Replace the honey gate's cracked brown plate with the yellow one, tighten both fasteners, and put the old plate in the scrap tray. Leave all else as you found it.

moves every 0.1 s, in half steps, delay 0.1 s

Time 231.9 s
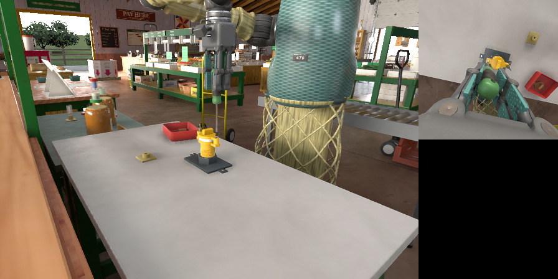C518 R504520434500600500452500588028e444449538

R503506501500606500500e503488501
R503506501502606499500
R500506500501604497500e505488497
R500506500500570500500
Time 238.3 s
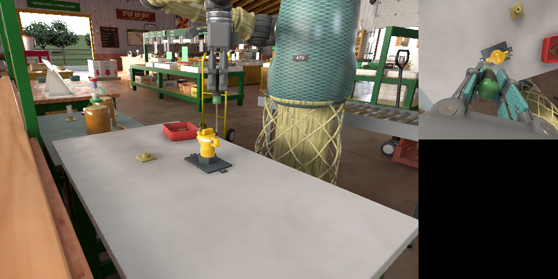C518 R504521434500600499511501599028e444449538

R502508499502586499500e504490498
R502508499500546500500
hold
hold
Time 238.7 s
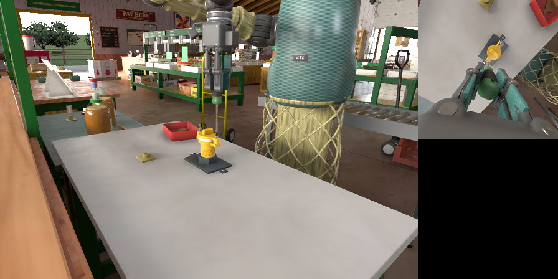C518 R504521434500600500557501582028e445446538

R500498500
R500490500500494500500
R500488500500458500500e497502504
R500492500500420500500e497512499
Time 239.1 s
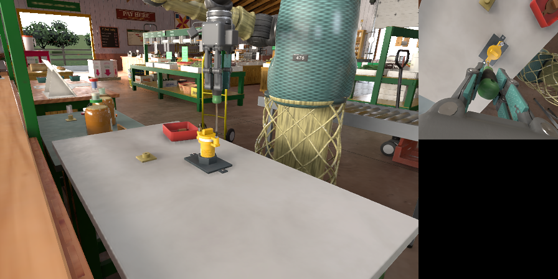C518 R504520434500600500552500585028e445445538

R500498500500404500500e496516500
R499500498500400500500e496516500
R499500498501398502500e497512499
R502500499499398503500e497514499
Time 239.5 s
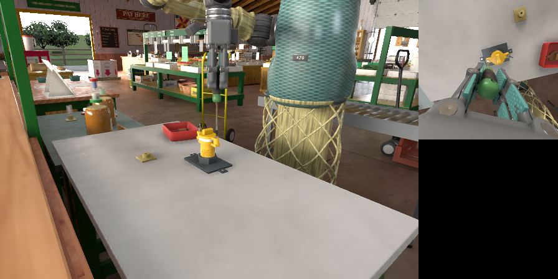C518 R504519434500600500483500599028e444448538

R504498498498400501500
R502498499500398500500e497514499
R500498500501398502500
R500502500501400502500e498516496
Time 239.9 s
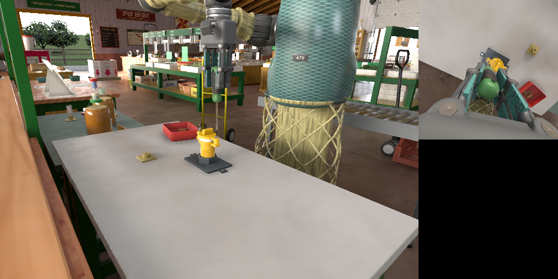C518 R504519434500600500420500560028e444451538

R504500498500398500500
R504500498500398500500e497516499
R502498499498398501500
R500500500500398500500e497514499
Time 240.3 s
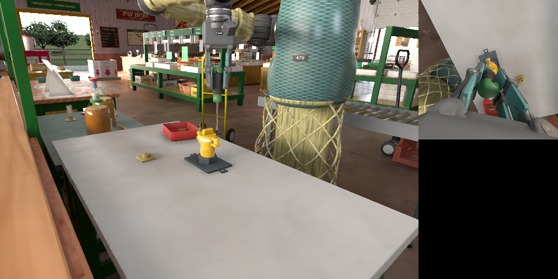C518 R504519434500600500401500488028e443454538

R503498501500400500500
R503500501501400502500e499510498
R503500501499398503500e499514498
R503500501498398501500
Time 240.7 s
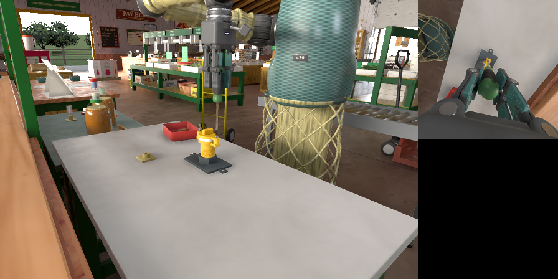C518 R504519434500600500436500423028e443456537

R502498499500400500500e499510498
R503498501500398500500
R501500502500398500500e496516502
R501498502500400500500
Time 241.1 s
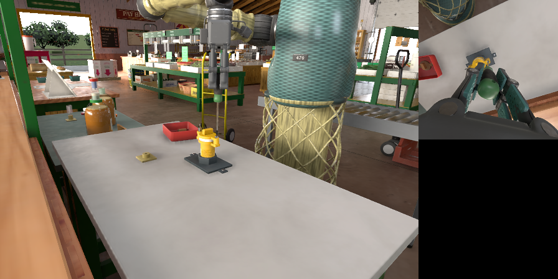C518 R505519434500600500507500400028e443458537

R501500502500400500500e498508501
R501500502498398501500e498510501
R501500502498398501500e498512501
R501498502501398502500e498510501
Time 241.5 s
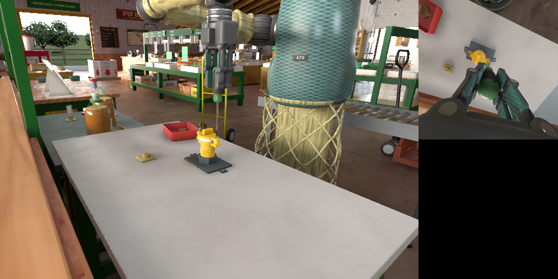C518 R505519434500600500573500432028e442460538

R500504500501424502500
R500514500500466500500
R502516499500500500500
R500510500500518500500
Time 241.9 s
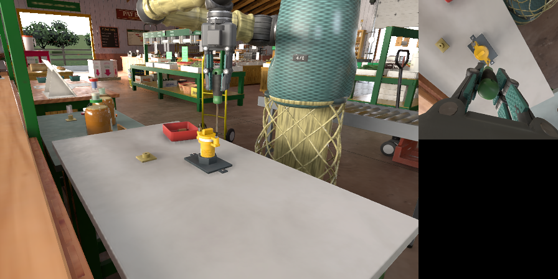C518 R504520434500600499595500469028e442462538

R500510500502518499500
R500510500502510499500
hold
hold
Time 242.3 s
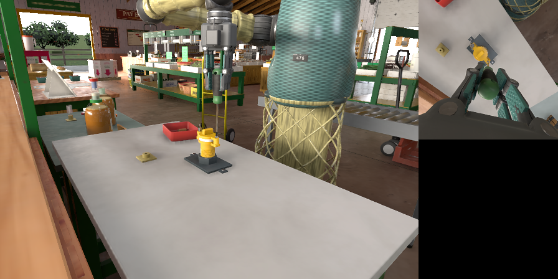C518 R505520434500600499592500461028e442461538

R500510500502508499500e499512498
R499510498502544499500e502508495
R500510500502584499500e500500500
R502510499500602500500e503496496
